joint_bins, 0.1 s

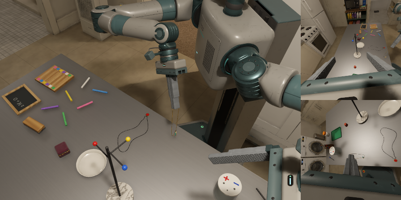R joints 88 3 -75 134 -105 74 113, 304 194 231, -2 60 -80, 33 -76 -57, 0. L joints 62 123 -41 105 -36 70 -43, 368 579 448, 65 -41 -64, -56 -82 -5, 128. Torso joints 705. Camera 517 730 919, -14 -64 -76, -98 22 0

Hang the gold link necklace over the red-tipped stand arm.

128 130 129 126 127 127 124 1 128 128 128 128 128 128 128 255 128
